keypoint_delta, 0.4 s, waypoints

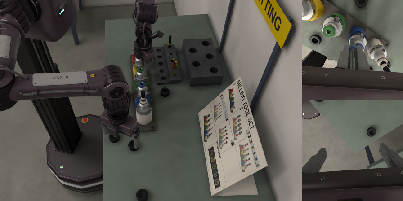R -110 863 537, -1 100 0, 90 1 -44, 110. L -35 940 968, 0 100 0, 54 0 -84, 13. Base. Camera 1174, -1 78 63, 100 1 0

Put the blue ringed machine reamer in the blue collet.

R500501499499500500499500500 L484492464492501510506501487 B500500500
